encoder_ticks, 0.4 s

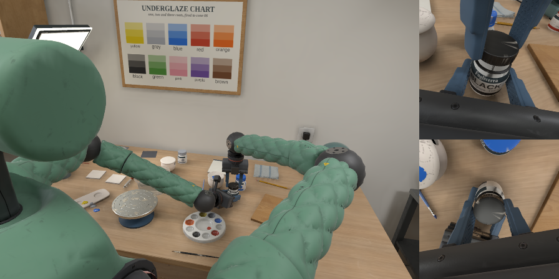R joints 93 18 -107 74 -83 75 -145, 915 2 831, 0 1 -100, 35 -94 -1, 45. L joints 81 29 -111 99 -5 -54 -75, 911 1 778, 91 -25 -34, -26 -96 -1, 52. Torso joints 608. Base. Camera -60 -326 1501, 83 38 -40, 43 -90 2
3104,2252,830,2892,1104,2898,394,45,2970,2381,781,3171,1989,1431,1198,52,608,0,0,2048

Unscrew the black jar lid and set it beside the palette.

3113,2253,835,2895,1109,2907,397,36,2969,2381,782,3171,1988,1433,1199,42,608,0,0,2048
